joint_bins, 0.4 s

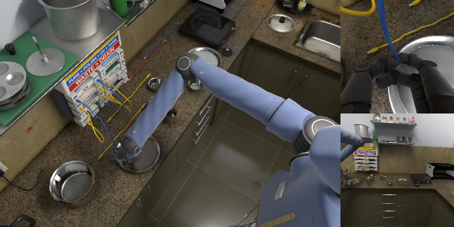R joints 89 27 -125 92 -55 -40 -70, 900 -226 34, 55 -26 -79, -64 -74 -20, 0, tips 0 -9 165, 15 12 178, -15 -25 119. Torso joints 859. Base. Camera 414 370 1502, 17 -53 -83, -95 -30 0

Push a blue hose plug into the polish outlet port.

129 129 129 130 126 128 129 0 128 130 126 128 128 128 128 128 128 128 128 128 128
